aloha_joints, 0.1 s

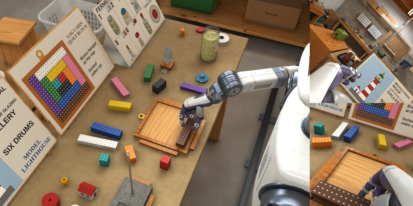R joints -15 58 -5 136 43 -55 51, 400 -223 40, 0 42 -91, 100 0 1, 13, tips 15 27 124, 15 66 125, 6 45 63, -10 43 56, -22 42 51. L joints -5 19 51 124 80 -63 49, 454 421 257, 65 -76 -6, -76 -65 -3, 96, tips 15 12 123, 21 -106 124, 4 -106 125, -13 -107 122, -28 -104 102. Torso joints 659. Base. Camera 197 569 1043, 27 -62 -74, -92 -39 0
[-0.085, 0.332, 0.893, 2.158, 1.395, -1.100, 0.851, 1.00, 0.015, 0.012, 0.123, 0.021, -0.106, 0.124, 0.004, -0.106, 0.125, -0.013, -0.107, 0.122, -0.028, -0.104, 0.102, -0.264, 1.019, -0.092, 2.370, 0.758, -0.953, 0.895, 0.14, 0.015, 0.027, 0.124, 0.015, 0.066, 0.125, 0.006, 0.045, 0.063, -0.010, 0.043, 0.056, -0.022, 0.042, 0.051, 0.659, 0.000, 0.000, 0.000]

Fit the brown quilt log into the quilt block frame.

[-0.085, 0.332, 0.893, 2.158, 1.396, -1.100, 0.850, 1.00, 0.015, 0.012, 0.123, 0.021, -0.106, 0.124, 0.004, -0.106, 0.125, -0.013, -0.107, 0.122, -0.028, -0.104, 0.102, -0.278, 1.011, -0.098, 2.362, 0.744, -0.938, 0.888, 0.00, 0.016, 0.042, 0.120, 0.017, 0.053, 0.121, 0.006, 0.045, 0.063, -0.010, 0.043, 0.055, -0.021, 0.041, 0.051, 0.660, 0.000, 0.000, 0.000]
